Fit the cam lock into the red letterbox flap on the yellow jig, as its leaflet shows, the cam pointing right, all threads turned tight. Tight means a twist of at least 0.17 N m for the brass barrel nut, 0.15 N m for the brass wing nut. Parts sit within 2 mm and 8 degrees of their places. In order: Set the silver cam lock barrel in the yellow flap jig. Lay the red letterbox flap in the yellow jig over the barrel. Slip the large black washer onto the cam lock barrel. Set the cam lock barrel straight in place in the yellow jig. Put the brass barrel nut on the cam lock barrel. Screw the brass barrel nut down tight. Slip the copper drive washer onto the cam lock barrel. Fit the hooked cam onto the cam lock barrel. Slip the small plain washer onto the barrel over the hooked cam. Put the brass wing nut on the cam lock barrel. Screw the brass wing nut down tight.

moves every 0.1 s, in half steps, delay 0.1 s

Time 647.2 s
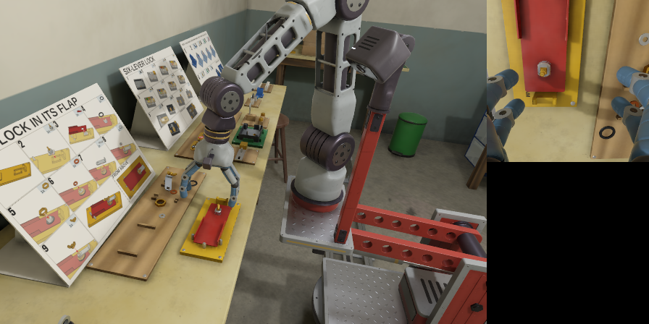C530 R486618418493599492401494508095t518443647i518554647m482554647r482446647e557502464

R490502522496488498500t500506500i500489499m500488497r500511498
R488504521496488498500t500507500i500489495m500488493r500512494
R488504521495488498500t500508500i500489490m500489489r500512490
R490502522495488498500t500509498i500489487m500490487r500511487
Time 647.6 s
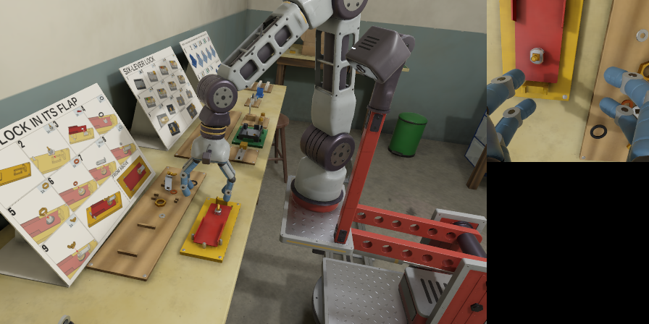C530 R484619423495599488400495500072t518451647i518539642m482538640r482461641e556502465

R488502521496488498500t500509494i500490488m500490490r500510489
R488504521496488500500t500509491i500490493m500495495r500509494
R488504521494488499500t500509488i500497497m500497499r500503498
R490502522495490498500t500509489i500497499m500497499r500503499
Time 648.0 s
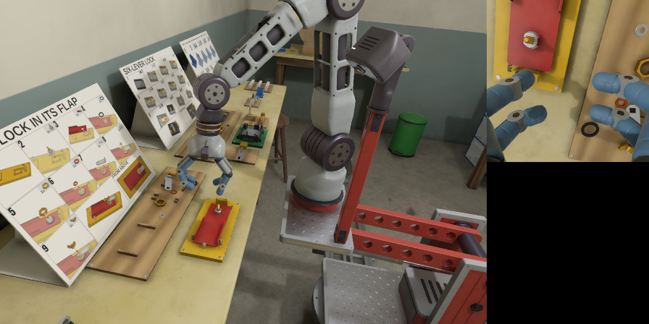C530 R482620426497599484400496492050t518462640i518528631m482529631r482472631e554503466

R488502521496488498500t500509493i500498500m500497500
R488502521496488498500t500506499i500497499m500497499r500503499
R488504521496488498500t500502503i500489496m500489496r500511496
R488504521495488498500t500495501i500499500m500499500r500501500
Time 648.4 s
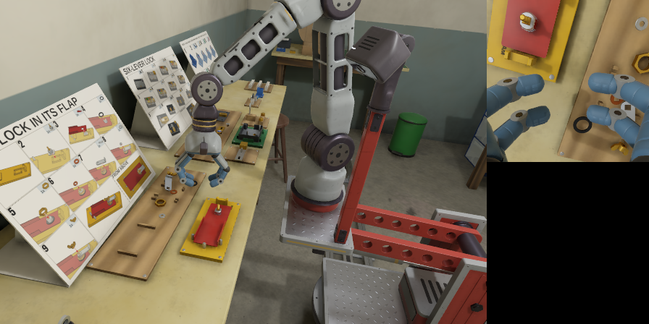C530 R480620430500598481401497484038t518472632i518526630m482526630r482474630e552503467

R488502521495488498500t500499498i500502501r500498501
R488502521497488497500t500501497
R488502521497488497500t500505498i500494498m500494498r500506498
R488504521496488498500t500497499i500501500m500501500r500499500
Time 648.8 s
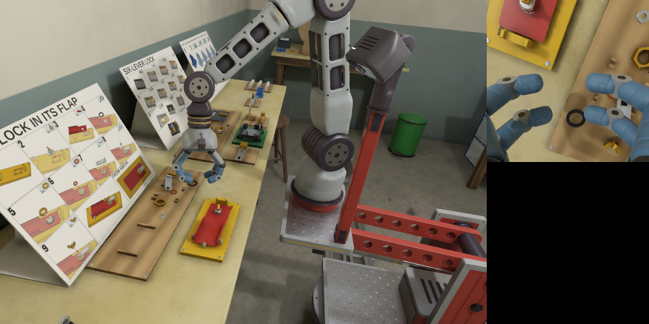C530 R478620435504598478403498476038t518471631i518525630m482525630r482475630e549504468

R488504521495490498500t500499500
R488506521495488496500t500503500i500503501m500503501r500497501
R489508519497488497500t500504501i500502501m500502501r500498501
R490508517496490498500t500503500
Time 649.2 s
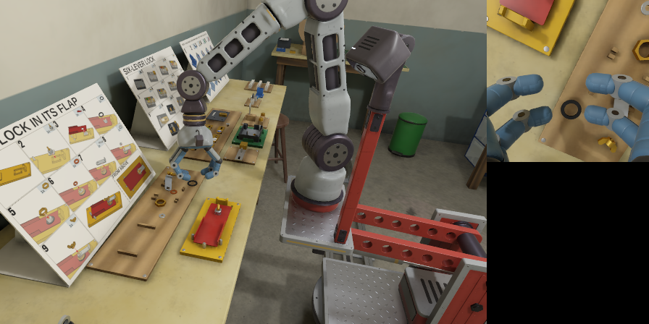C530 R476621439508597475405499468036t518473631i518525630m482525630r482475630e545505469

R494510513496494498500
R497512507498496499500m500501500
R499510502
hold
